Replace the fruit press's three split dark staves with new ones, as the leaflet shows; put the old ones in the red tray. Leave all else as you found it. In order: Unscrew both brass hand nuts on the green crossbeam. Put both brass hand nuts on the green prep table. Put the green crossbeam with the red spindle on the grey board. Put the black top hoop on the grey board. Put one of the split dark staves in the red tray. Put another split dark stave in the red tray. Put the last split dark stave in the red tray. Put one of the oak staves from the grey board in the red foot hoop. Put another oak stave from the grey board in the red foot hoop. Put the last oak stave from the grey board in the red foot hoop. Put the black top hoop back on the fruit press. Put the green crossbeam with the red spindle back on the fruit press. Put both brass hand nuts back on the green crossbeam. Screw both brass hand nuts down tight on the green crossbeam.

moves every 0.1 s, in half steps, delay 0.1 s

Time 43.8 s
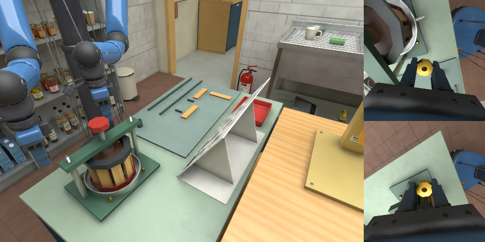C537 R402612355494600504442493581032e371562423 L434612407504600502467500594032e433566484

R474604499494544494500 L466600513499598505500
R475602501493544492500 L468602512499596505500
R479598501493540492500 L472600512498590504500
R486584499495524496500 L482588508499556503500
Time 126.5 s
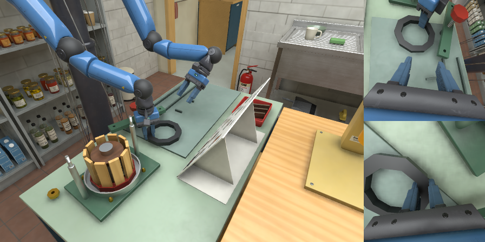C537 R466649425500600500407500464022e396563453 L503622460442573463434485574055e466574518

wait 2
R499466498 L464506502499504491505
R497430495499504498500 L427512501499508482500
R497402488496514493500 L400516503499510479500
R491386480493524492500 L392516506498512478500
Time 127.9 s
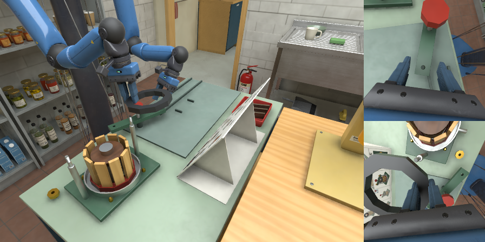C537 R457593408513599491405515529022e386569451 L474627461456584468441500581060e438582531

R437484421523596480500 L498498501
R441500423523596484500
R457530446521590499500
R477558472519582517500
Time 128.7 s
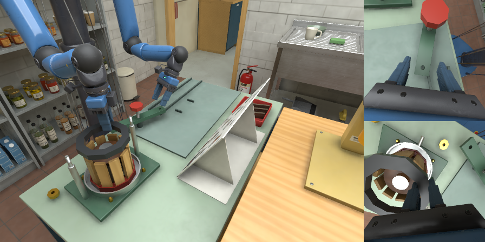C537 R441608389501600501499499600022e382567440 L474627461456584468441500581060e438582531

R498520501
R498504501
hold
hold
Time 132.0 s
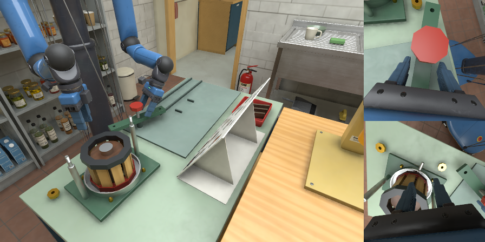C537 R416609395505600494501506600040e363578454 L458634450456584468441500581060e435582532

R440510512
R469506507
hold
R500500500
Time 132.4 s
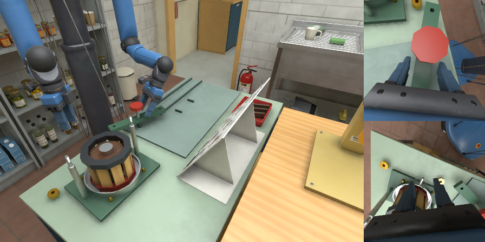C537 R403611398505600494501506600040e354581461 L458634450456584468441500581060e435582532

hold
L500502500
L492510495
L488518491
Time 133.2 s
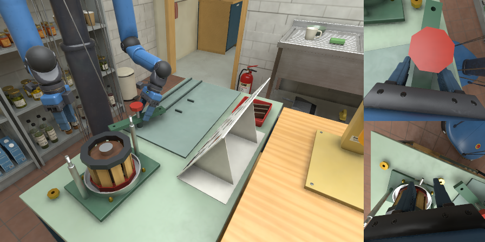C537 R403611398505600494501506600040e354581460 L455639448456584468441500581060e435582531

hold
L500500500500500500460
hold
hold
hold
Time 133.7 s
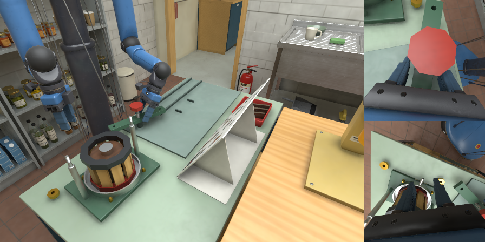C537 R403611398505600494501506600040e354581460 L455639447456584468442500581060e435582531

hold
hold
hold
hold
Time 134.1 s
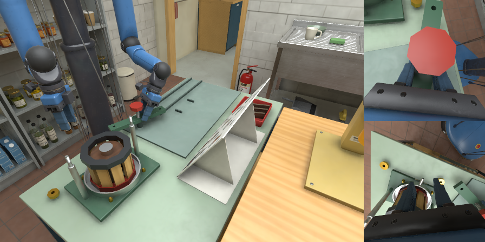C537 R403611398505600494501506600040e354581460 L455639447456584468442500581040e435582531

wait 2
L500474500
L498448497
L493434481498498501500
L488430463498496501500
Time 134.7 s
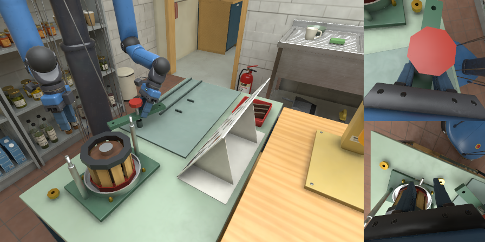C537 R403611398504600494501506600040e354581460 L455633447457584468441500581040e435582532

L484424445500494500500
L481424432500492500500
L480428426500492500500
L480430423500492500500
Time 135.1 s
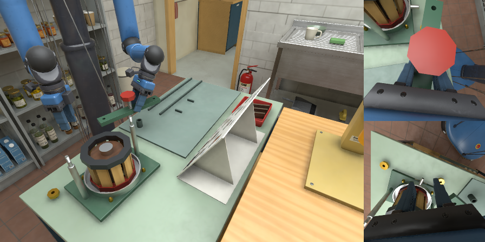C537 R403611398505600494501506600040e354581460 L451617434460585467437500578040e438582525

R498500501 L483432420498490501500
L485438416497488502500
L486444413497488502500
L487448408496488500500
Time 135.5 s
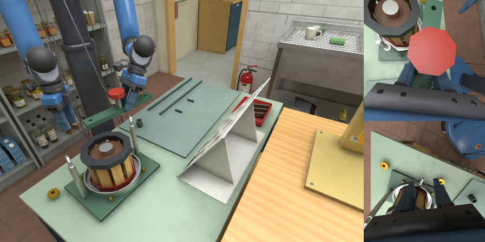C537 R403611398505600494501506600040e354581461 L447604415463585464431500572040e442578510

L491452406496488500500
L491454406496488500500
L493458405496488500500
L494466406497486502500
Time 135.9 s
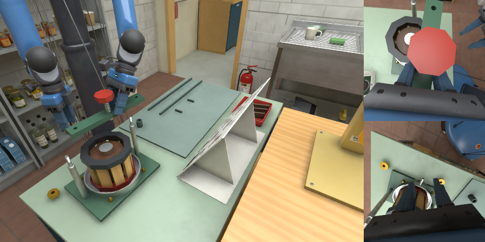C537 R403611398505600494501506600040e354581461 L444595393467585459424502565040e444571493

L498486418498488504500
L501508434499492503500
L504522463499496503500
L503522489
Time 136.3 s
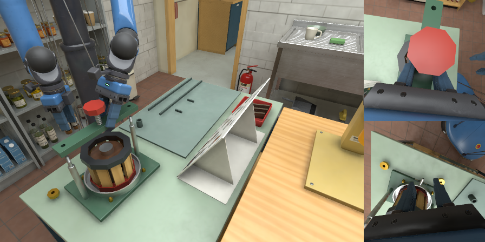C537 R403611398505600494501506600040e354581461 L443595376469585458419500559040e445562479

L504512502
hold
hold
L499496503
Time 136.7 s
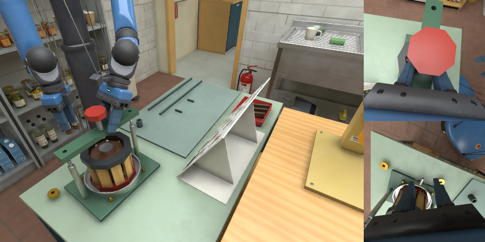C537 R403611398505600494501506600040e354581461 L444598376468585457419500559040e445561478

hold
hold
L499496503497500502500
L498498504
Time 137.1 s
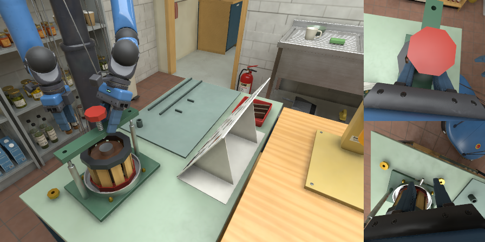C537 R403611398505600494501506600040e354581461 L444598376468585457419500559040e445561478

L498502504497498499500
L498504501
L501508502
L500506500498500501500
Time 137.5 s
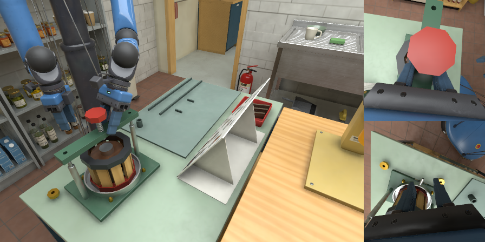C537 R403611398505600494501506600040e354581461 L443600376469584456419501559040e445562479

L501502502
hold
L501494502
hold
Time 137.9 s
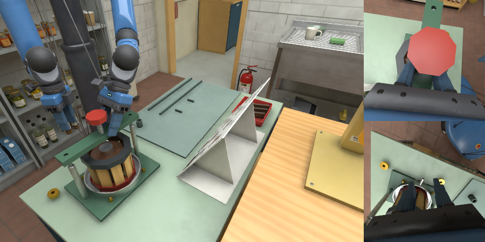C537 R403611398505600494501506600040e354581461 L443601376468584456419500559040e445562479

L501496502
L501508502
L501524502
L500530500
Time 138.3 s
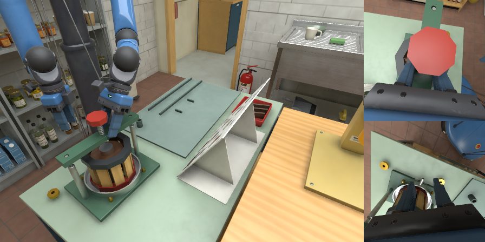C537 R403611398505600494501506600040e354581461 L443604376468584456419500559040e445562480

L502526499
L503512501
hold
hold
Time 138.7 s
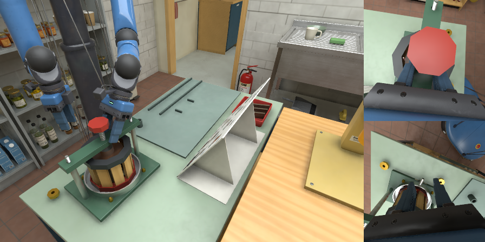C537 R403611398505600494501506600040e354581461 L443608376468584456419500559040e445562480

hold
R495520468501480502510 L501506502500500500518
R489542434500458504500
R488554412500444504500
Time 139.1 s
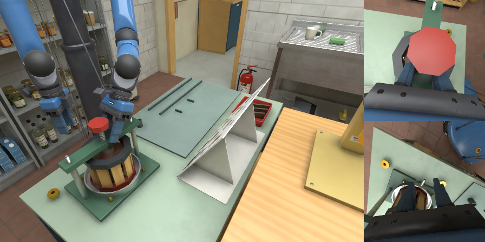C537 R402614393504600495490505599040e355580459 L443608376468584456419500559040e445562479

R486562401501434506500
R483564396501430506500 L500502500
R483564396500430504500 L502496503
R483562403500434504500 L508474514
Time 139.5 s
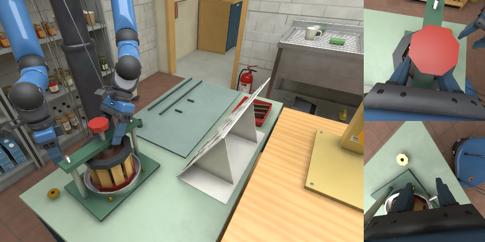C537 R398628371502600499443502582050e360576445 L444609376468584456419500559058e445562480

R484560414502440503500 L513452527
R490558443501460502500 L514446543506498494500
R495554473497482499500 L511450558515496489492
R499534491497494499500 L492472577522500482500
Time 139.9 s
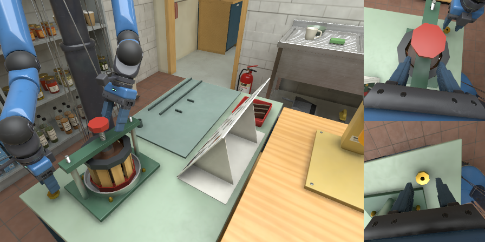C537 R395642356500600501417499556050e364567428 L447599383471586458419501558058e445565483

L469500590531506477500
L454534587535510477500
L447562575534512480500
L450584553529504486500
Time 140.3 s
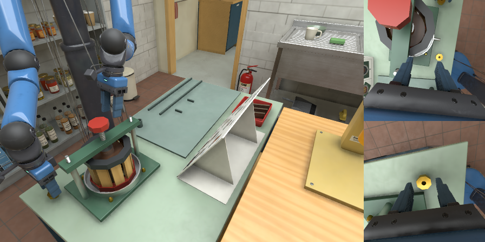C537 R395645355500600500417500555050e365566426 L440602401485597479422501562050e440569488

L457600530521494488500
L460604519515490489500
R500500500 L461602516513490490500
L464596514511492491500
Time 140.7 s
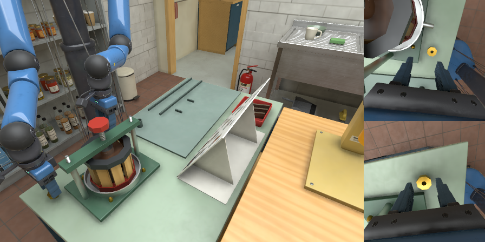C537 R396645355500600500417500555050e365566426 L430624408495600494419499559050e434571491

L469590514511492491500
L478576510506494494500
L490558503
L498532501
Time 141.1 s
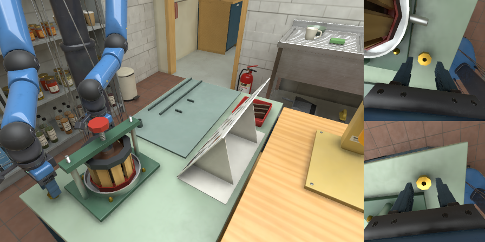C537 R395645355500600500417500555050e365566426 L425643410500600500416500555050e430570489

hold
L500500500
hold
hold
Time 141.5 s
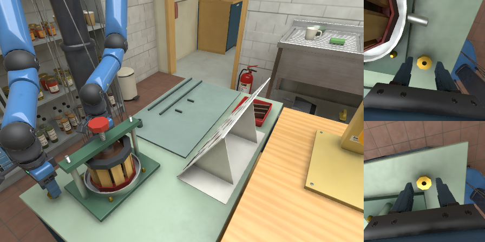C537 R396645355500600500417500555050e365566426 L425646410500600500416500555050e430569488

R499512498 L500510500
R499524498 L501524502
R501526497 L500526500
R501524497 L500522500
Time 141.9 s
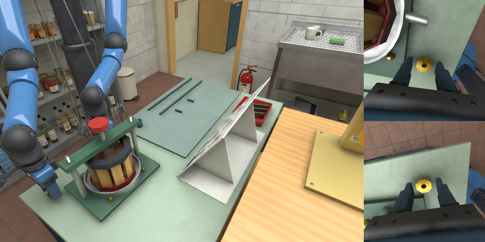C537 R395649355500600500417500555050e365565425 L425649410500600500416500555050e430569487

R500514500 L498512501
hold
hold
R500498500500500500474 L500500500500498500474
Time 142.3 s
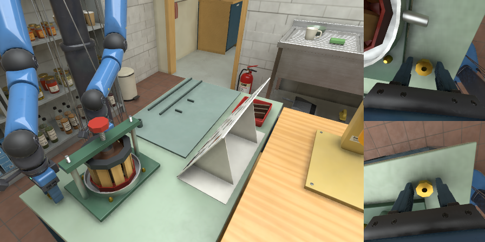C537 R395651355500600500417500555050e366564423 L424651410500600500416500555050e429568487

R500500500
hold
hold
hold
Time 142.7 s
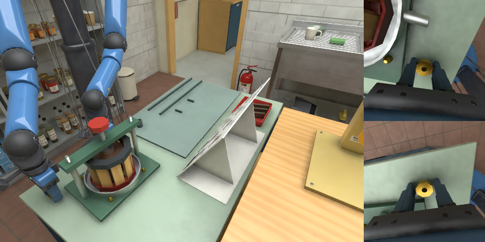C537 R395651354500600500417500555036e366564423 L424652410500600500416500554033e429568486

hold
hold
hold
R503464501498498501500 L503464501
R504428500498492501500 L510428497
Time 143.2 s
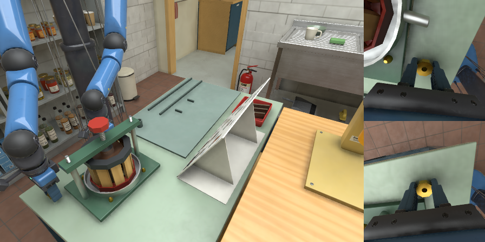C537 R395650355500600500417500555032e366564423 L424651410500600500416500554032e429568486

R512404500498476501500 L522402487500496500500
R520388498499458503500 L534390482502492499500
R525382495500450504500 L541384478502492499500
R525382492500450504500 L546384475502492499500
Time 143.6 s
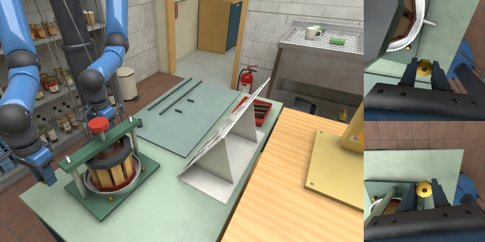C537 R399628354499600498406500535032e365567428 L430629407500600500414500551032e431569488

R528382493499448505500 L547384473500492500500
R534384491500446504500 L550386475500488500500
R555396491504446500500 L561396473497474502500
R580418490508448493500 L574414473494456501500
